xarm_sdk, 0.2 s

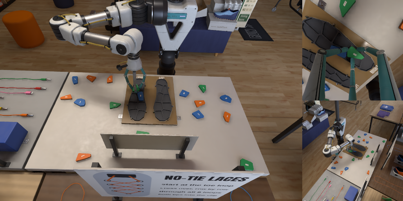R 341 -217 33, 11 1 -99, -99 -4 -11, 34, tips 0 -23 199, 19 11 200, -21 12 199. Base. Camera 992 -161 733, -63 3 -78, 1 100 3
arm.set_servo_cartesian([341.0, -217.3, 33.4, -173.9, 0.6, -87.5])
arm.set_gripper_position(163)
arm.move_thumb(0.0, -23.1, 199.5)
arm.move_index(19.3, 11.0, 199.6)
arm.move_middle(-21.1, 11.9, 199.3)
base.move(0.0, 0.0, 0.0)

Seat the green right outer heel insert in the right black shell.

arm.set_servo_cartesian([338.0, -217.4, 31.9, -173.8, 0.2, -87.5])
arm.set_gripper_position(90)
arm.move_thumb(0.0, -19.9, 198.8)
arm.move_index(13.8, 8.4, 198.2)
arm.move_middle(-16.8, 9.6, 198.1)
